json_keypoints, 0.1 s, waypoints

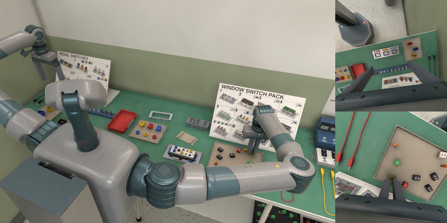R 614 -461 29, 0 0 -100, -35 94 0, 11. L 436 587 301, 0 0 -100, 0 100 0, 128. Base. Camera -295 -442 992, 69 34 -64, 42 -91 -3
{"right": {"points": [614.0, -461.0, 149.4, 619.3, -475.2, 29.3, 608.5, -446.3, 29.4]}, "left": {"points": [436.3, 587.2, 420.8, 436.1, 661.1, 300.7, 436.1, 513.1, 300.9]}, "base": [0.0, 0.0, 0.000]}

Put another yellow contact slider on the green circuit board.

{"right": {"points": [613.5, -460.2, 167.7, 618.3, -472.3, 47.7, 609.0, -447.2, 47.8]}, "left": {"points": [436.2, 587.1, 420.8, 436.1, 661.0, 300.8, 436.1, 513.0, 300.9]}, "base": [-0.1, 0.4, 0.000]}
